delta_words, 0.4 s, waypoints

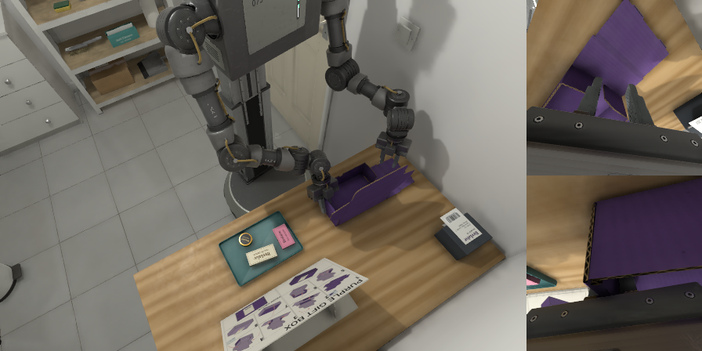R 174 1084 492, 18 87 -47, 88 8 47, 13. L 420 1005 646, 5 98 -17, 83 -14 -54, 37. Base. Camera 1851, -5 86 51, 100 6 0

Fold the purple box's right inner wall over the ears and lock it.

R left 35 down 1 near 41 tipnear 1 ccw 1 close 2 L right 12 down 3 near 4 tipnear 3 ccw 22 tipright 2 close 18 B500500500
